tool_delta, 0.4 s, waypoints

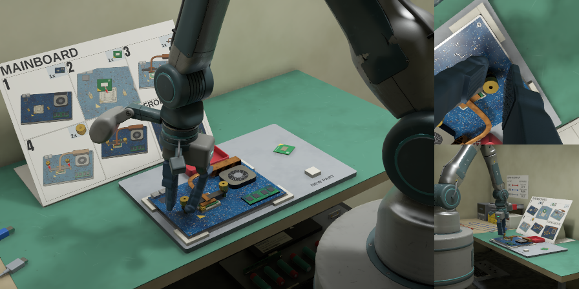R -114 653 947, -15 99 4, -95 -16 26, 23. Camera 710, -3 49 87, 100 5 0

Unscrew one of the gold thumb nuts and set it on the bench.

R471500500500500500499
